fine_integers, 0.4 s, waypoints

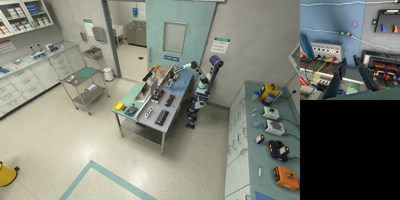R 589 148 1010, 23 -19 -95, -29 92 -25, 28. Base. Camera 48 2000 2427, 32 -65 -69, -90 -43 -2
58868,14827,101043,-4686,28898,-3400,2785,0,0,0

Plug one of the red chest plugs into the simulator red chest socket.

56145,13964,98154,-10022,30602,-5330,2785,-1,-18,0
